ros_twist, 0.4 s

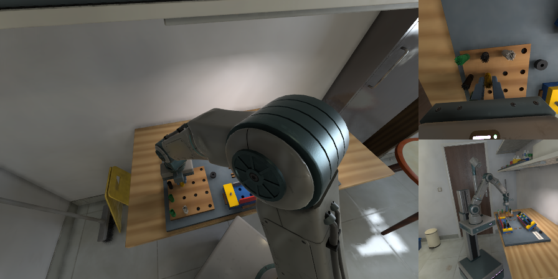R 121 465 76, 0 -1 -100, 80 -60 1, 16. Base. Head 40 50. Camera -18 200 671, 49 41 -77, 64 -77 0

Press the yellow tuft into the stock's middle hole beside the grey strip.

twist: {linear: {x: 0.019, y: -0.022, z: 0.063}, angular: {x: 0.00, y: 0.00, z: 0.00}}
gripper: {position: 0.000}
cmd_vel: {linear: {x: 0.000, y: 0.000}, angular: {z: 0.000}}
head: {pan: 0.00, tilt: 0.00}
